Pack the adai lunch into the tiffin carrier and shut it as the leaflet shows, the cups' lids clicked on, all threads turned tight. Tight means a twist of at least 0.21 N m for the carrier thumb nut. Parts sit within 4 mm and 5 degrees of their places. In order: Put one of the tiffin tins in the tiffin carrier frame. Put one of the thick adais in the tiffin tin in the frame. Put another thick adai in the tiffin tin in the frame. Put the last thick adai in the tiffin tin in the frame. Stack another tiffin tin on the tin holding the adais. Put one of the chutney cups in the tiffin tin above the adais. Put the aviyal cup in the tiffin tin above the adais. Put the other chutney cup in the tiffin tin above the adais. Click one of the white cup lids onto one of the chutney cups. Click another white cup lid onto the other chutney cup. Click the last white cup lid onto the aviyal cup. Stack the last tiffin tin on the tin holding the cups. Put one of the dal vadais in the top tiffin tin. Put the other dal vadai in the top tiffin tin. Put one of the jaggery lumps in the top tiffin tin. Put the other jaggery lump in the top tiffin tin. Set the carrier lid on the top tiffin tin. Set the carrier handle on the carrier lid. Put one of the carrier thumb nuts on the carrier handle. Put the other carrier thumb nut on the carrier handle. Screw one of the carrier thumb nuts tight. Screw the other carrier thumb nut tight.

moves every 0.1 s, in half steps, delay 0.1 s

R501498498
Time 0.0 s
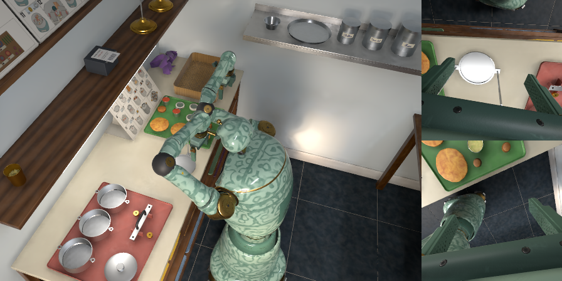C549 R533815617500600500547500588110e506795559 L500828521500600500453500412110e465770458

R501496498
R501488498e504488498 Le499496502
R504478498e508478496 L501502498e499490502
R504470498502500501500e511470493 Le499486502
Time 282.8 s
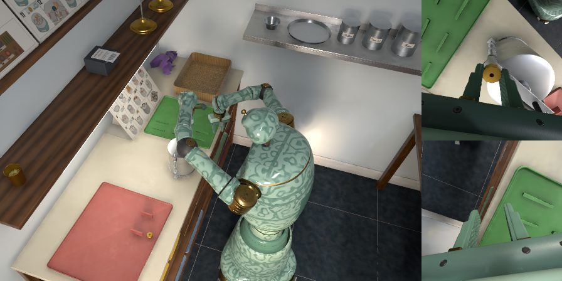C549 R525865591500600499405500469038e588819624 L484836563500600500515500401026e486785491

hold
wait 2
L501502498
L501504498
L501504498
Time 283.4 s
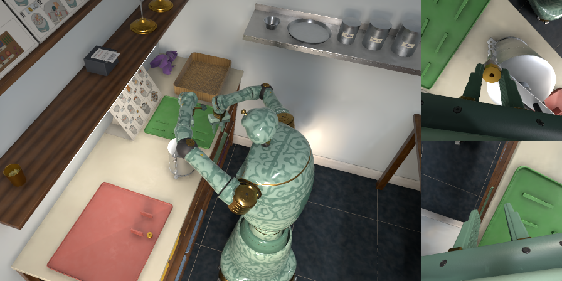C549 R525865591500600499405500469038e588819624 L485837563500600500515500401026e486785491

L500504497500500500510
hold
hold
hold
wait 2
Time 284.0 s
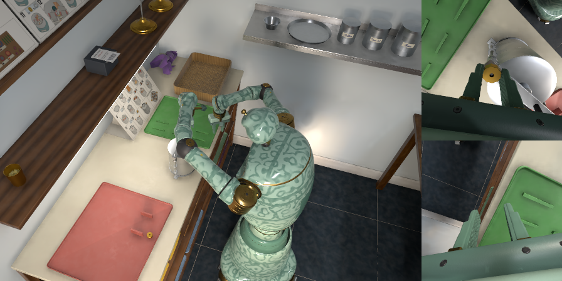C549 R525865591500600499405500469038e588819624 L485837563500600500515500401035e486786491

L501494498
L504458498
L509426492500500500512
L531432469500502500500
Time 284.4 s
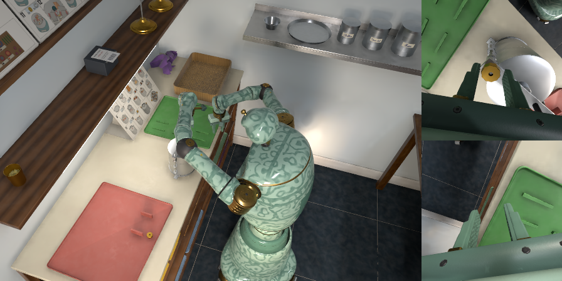C549 R525865591500600499405500469038e588819624 L485832562500600500515500401048e487781490

L554462444500506500500
L562494421500508500500
L556518409498506499500
L532532402500506497500
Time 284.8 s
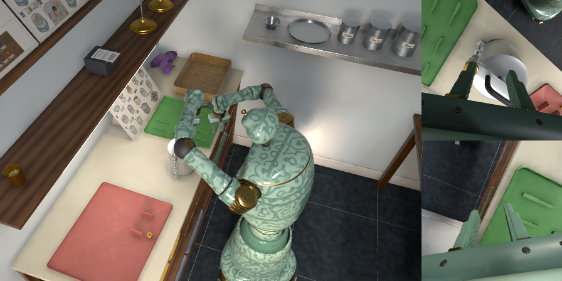C549 R525865591500600499405500469038e588819624 L494826552499600500512501401048e483775481

L504540397500508497500
L481542397498508499500e454528411
L467544398497506497500e458534406
L458544403497506497500e467540408
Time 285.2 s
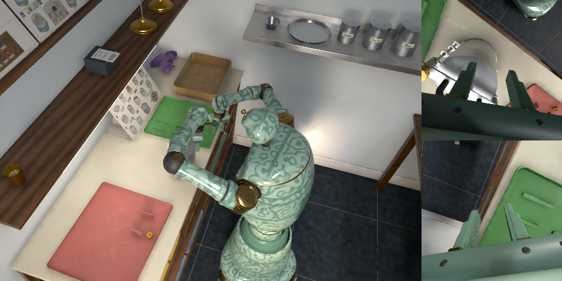C549 R525865591500600499405500469038e588819624 L495834529499600501506501400048e472779457

L452544404498508499500e473544403
L450542407498508499500e482542399
L448542406497508500500e490542401
L447544407497506500500e498546402
